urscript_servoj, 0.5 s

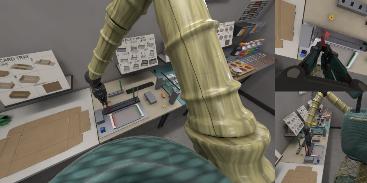R joints 134 -8 41 110 138 37 58, 574 153 198, -1 -1 -100, 23 -97 0, 11. Torso joints 775. Base. Head -11 48. Camera 127 -15 762, 65 -13 -75, -19 -98 0
servoj([2.3421, -0.1345, 0.7157, 1.9273, 2.4129, 0.6434, 1.0095])
rq_move(231)
set_torso([0.775])
set_base([0.000, 0.000, 0.0000])
set_head([-0.1912, 0.8406])

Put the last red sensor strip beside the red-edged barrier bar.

servoj([2.3281, -0.1463, 0.7037, 1.9264, 2.4018, 0.6231, 1.0180])
rq_move(255)
set_base([0.000, 0.000, -0.0001])
